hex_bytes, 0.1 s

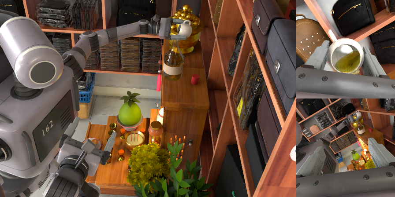R -117 648 616, 22 7 97, 94 26 -23, 94. L 212 799 1448, 97 -9 -24, -12 65 -75, 69. Camera 1913, 3 65 76, 100 -4 0

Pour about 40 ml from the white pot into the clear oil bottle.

8008008008008008000008077F880283383B81453D
